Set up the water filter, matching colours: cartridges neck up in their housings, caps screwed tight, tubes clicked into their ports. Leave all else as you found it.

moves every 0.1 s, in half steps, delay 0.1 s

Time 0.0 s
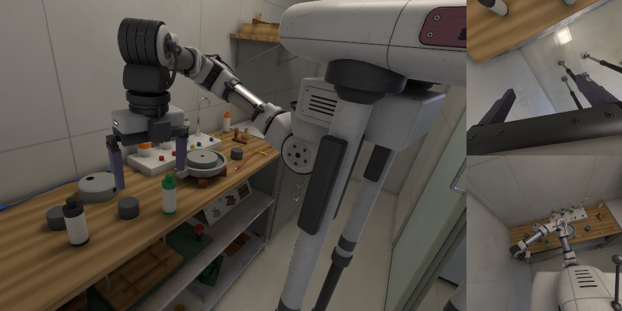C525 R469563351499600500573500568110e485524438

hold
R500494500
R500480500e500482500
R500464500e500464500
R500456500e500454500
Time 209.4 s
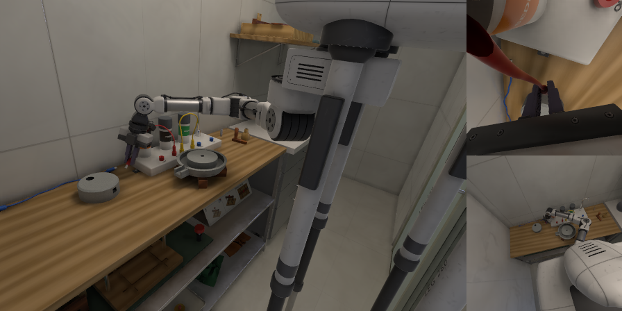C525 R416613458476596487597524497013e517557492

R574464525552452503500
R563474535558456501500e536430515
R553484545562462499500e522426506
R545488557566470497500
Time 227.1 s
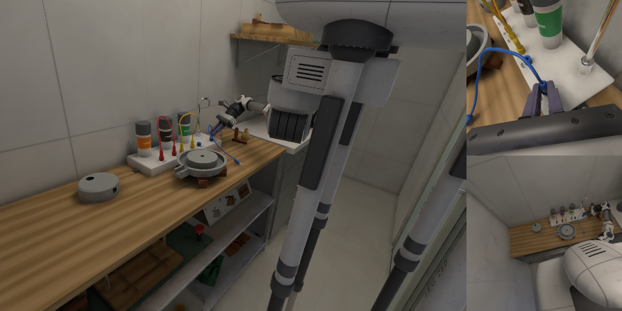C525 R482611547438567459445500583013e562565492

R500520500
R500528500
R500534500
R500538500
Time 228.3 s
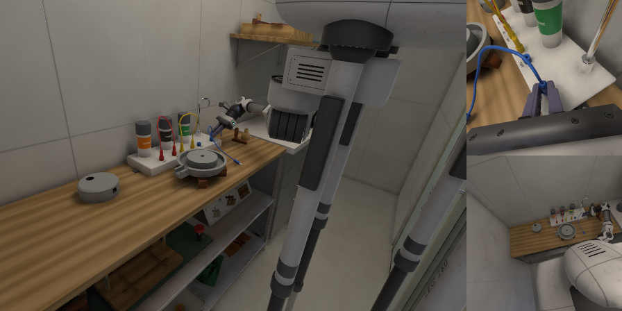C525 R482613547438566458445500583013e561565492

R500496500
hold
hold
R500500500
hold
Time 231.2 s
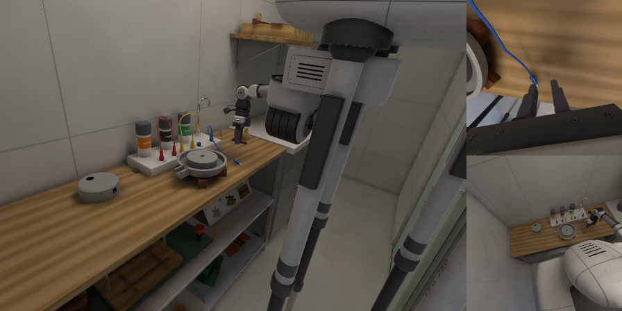C525 R515610514504599486540511591025e589526481

R471502457511532472500
R484500478
R494500494502506496500
R500500500
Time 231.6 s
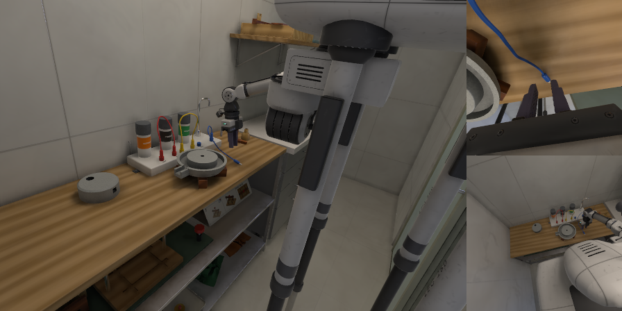C525 R511610509515598491553500585025e582520484

hold
R500500500500498500500
R504510498498494496500
R508524494496486492500
R512540492494478486500
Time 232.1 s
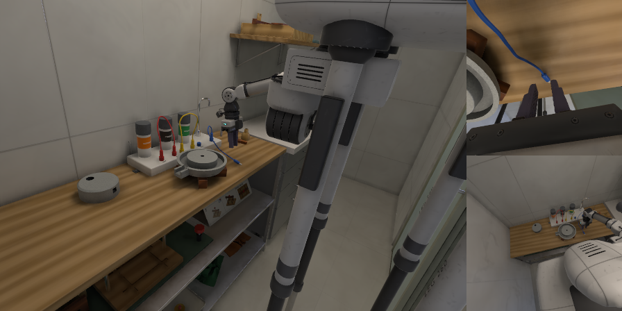C525 R511611508516598490551500586025e580521484

R516550490492472482500
R516554488492470480500
R518554488492472482500e462524521
R512552492494480488500e474520514
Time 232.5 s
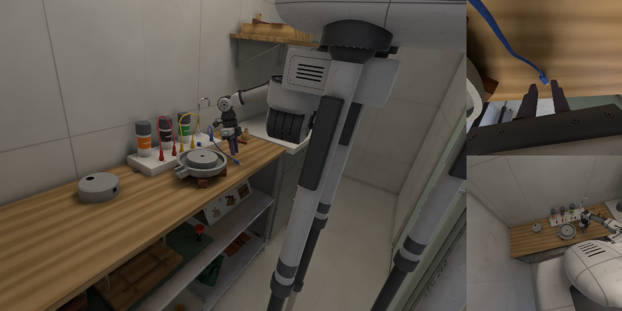C525 R514620507528595489536500593025e576525488

R506544496
R500532500
R500520500
R500510500
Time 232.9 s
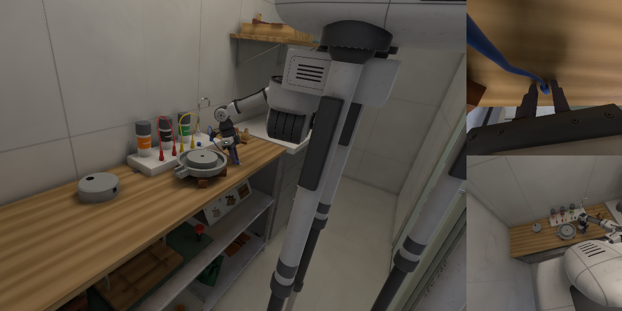C525 R516629506534593489528501596025e572531490

hold
R500500500500500500475
R500502500
hold
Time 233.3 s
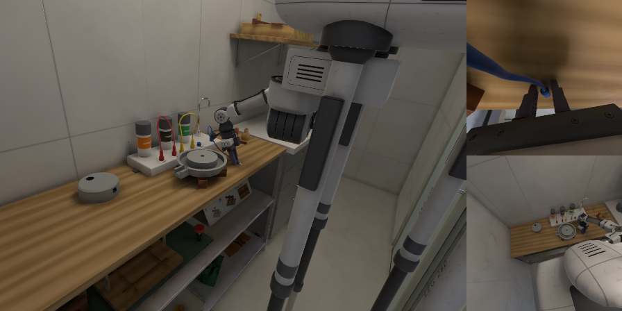C525 R516630506534593490528500596023e572531490

hold
hold
hold
R500500498
R498486500
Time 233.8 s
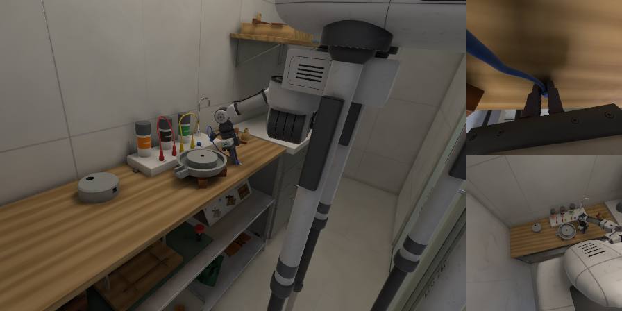C525 R516630506534593490528500596012e572531490

R492468504502500506500
R468448515508500520500
R444438525513500536500e538470479
R425434535517502548500e544480477
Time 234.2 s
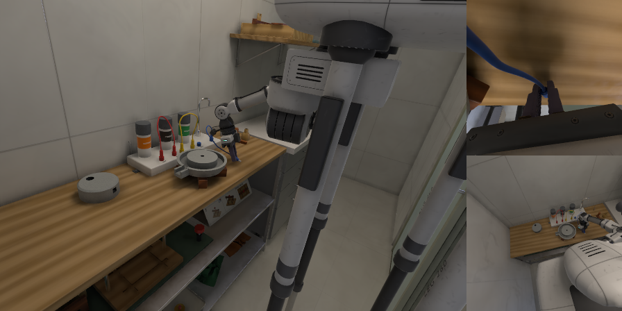C525 R513624507529595492528500596012e574528489

R417436540519502554500e548494477
R411446542521502560500e550516479
R405454544521502564500e546534483
R399466548521504566500e544558487
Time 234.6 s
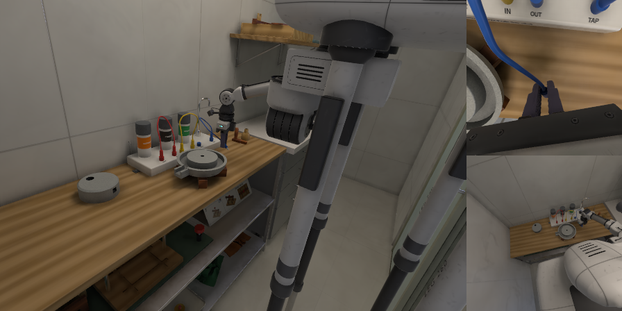C525 R497612514494600504529498596012e583526485

R397476550521504568500e534576491
R397484550523504570500e530592491
R403486546521504568500
R431496531515504550500
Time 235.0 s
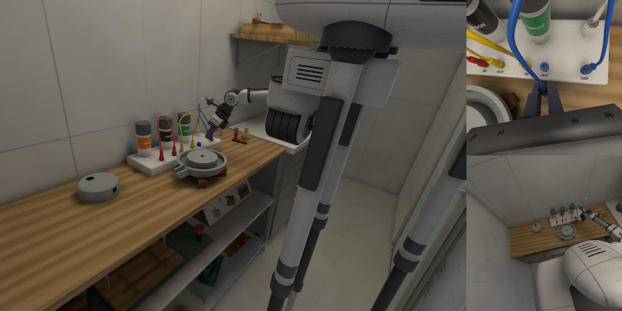C525 R474605525446582520532498595012e590545482

R460512517509502528500
R484514506
R494508502502500504500
hold
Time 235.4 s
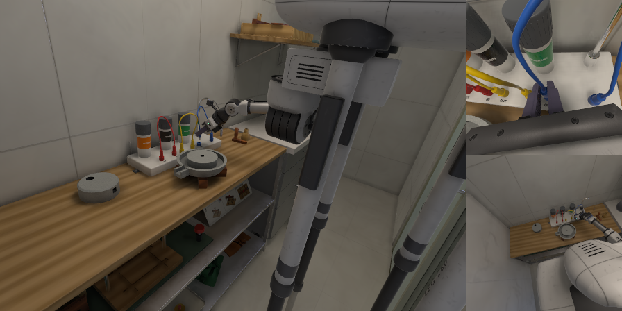C525 R466606528432569524534500594012e590553482

hold
hold
R500506498498500496500
R500512500496500494500
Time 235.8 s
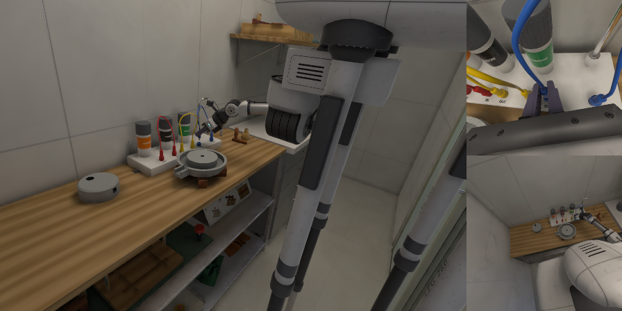C525 R466607528432569525534499594012e590553482

R500516500
R500518500496500496500
R502518500498500498500e498498502
R500516500e496502502
